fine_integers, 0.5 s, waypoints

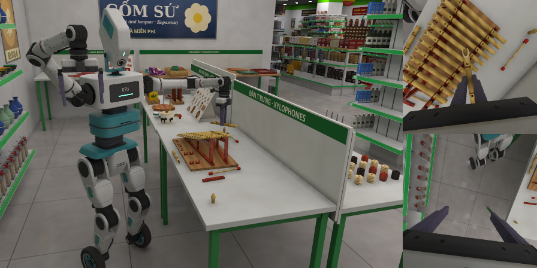R 420 -429 447, 0 0 -100, 50 87 0, 128. L 491 462 175, 0 1 -100, -17 99 1, 17. Base. Camera 1565 -1138 739, -58 75 -31, 79 62 2
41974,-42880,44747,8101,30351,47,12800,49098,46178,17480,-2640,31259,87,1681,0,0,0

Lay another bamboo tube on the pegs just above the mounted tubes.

41959,-42958,44704,7955,30407,48,12800,54472,33407,20727,-10986,29417,-15,0,-1,-1,0
